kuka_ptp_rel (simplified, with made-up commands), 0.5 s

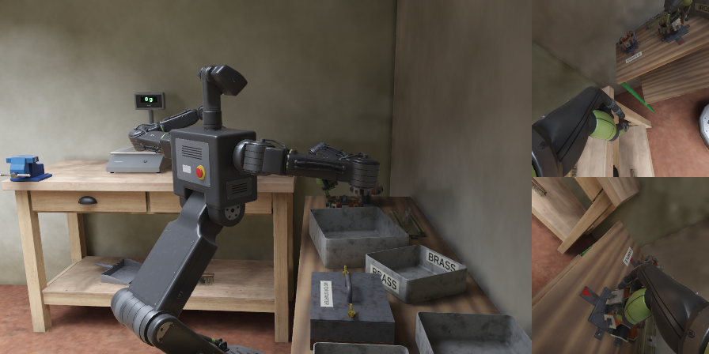R joints 78 57 -80 130 54 -69 29, 435 -156 99, 17 -20 -97, 73 68 -1, 20, tips 11 24 123, 16 75 125, 6 45 64, -10 43 57, -22 42 51. L joints 106 96 -80 133 101 -73 10, 334 310 222, 1 -1 -100, -87 50 -1, 0, tips 15 -36 124, 16 -58 125, 6 -43 75, -10 -40 66, -21 -39 59. Torso joints 373. Base. Camera -909 -1302 562, 65 73 -21, 74 -67 -2

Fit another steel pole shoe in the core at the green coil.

R: PTP_REL {A1 0.86, A2 2.87, A3 4.13, A4 -6.42, A5 17.27, A6 5.74, A7 -6.65}
R: GRIP(5.1)
R: SET_thumb({thumb_x 2.6, thumb_y 15.3, thumb_z 1.0})
R: SET_index({index_x 1.4, index_y -13.7, index_z 0.2})
R: SET_middle({middle_x 0.0, middle_y -0.4, middle_z 6.5})
R: SET_ring({ring_x 0.1, ring_y -1.5, ring_z 6.8})
R: SET_little({little_x 0.9, little_y -1.4, little_z 6.3})
